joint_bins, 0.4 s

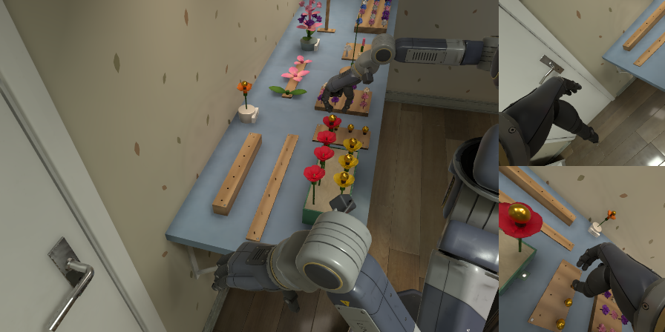R joints 75 68 -92 94 64 -55 6, 512 -325 135, -3 -1 -100, 97 25 -3, 28, tips 15 26 124, 24 69 125, 6 68 125, -10 40 66, -22 39 59. L joints 90 52 -37 119 67 -111 -4, 334 421 303, 0 0 -100, -100 0 0, 96, tips 15 12 123, 21 -106 124, 4 -106 125, -13 -107 122, -28 -104 102. Torso joints 590. Base. Camera 148 676 872, 43 -59 -69, -84 -54 -6

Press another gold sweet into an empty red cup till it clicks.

131 109 120 85 143 157 78 75 128 128 128 128 128 128 128 128 128 128 128 128 128 128 128 128 129 129 128 129 128 128 255 128 128 128 128 128 128 128 128 128 128 128 128 128 128 128 127 128 128 128
